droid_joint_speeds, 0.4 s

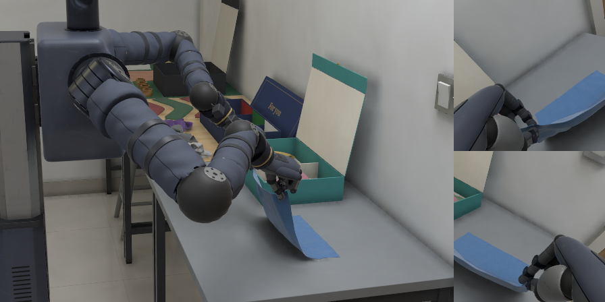R joints 47 59 -65 131 -149 61 -107, 475 -144 966, 10 28 -95, 99 9 13, 0, tips 8 47 122, 21 46 124, 6 45 63, -10 43 56, -22 42 51. L joints 86 38 -107 128 29 -73 102, 474 65 966, 12 -13 -98, -99 8 -13, 0, tips 15 -41 122, 17 -54 124, 7 -45 63, -10 -43 56, -22 -42 51. Torso joints 742. Base. Camera -38 -1567 1556, 25 92 -31, 97 -25 2

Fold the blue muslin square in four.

[-0.14, 0.04, -0.06, 0.05, -0.07, -0.02, 0.07, 1.00, 0.000, 0.000, 0.000, 0.000, 0.000, 0.000, 0.000, 0.000, 0.000, 0.000, 0.000, 0.000, 0.000, 0.000, 0.000, -0.09, -0.04, -0.11, 0.05, -0.06, -0.03, 0.11, 1.00, 0.000, 0.000, 0.000, 0.000, 0.000, 0.000, 0.000, 0.000, 0.000, 0.000, 0.000, 0.000, 0.000, 0.000, 0.000, -0.001, 0.000, 0.000, 0.000]
